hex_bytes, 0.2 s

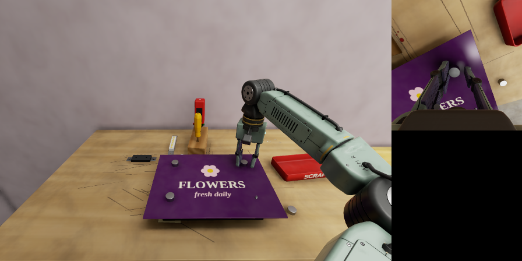R 176 394 502, 0 100 0, 90 0 -43, 34. Base. Camera 478, 0 48 88, 100 0 0

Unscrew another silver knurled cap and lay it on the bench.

802805803800800800B9F800800800
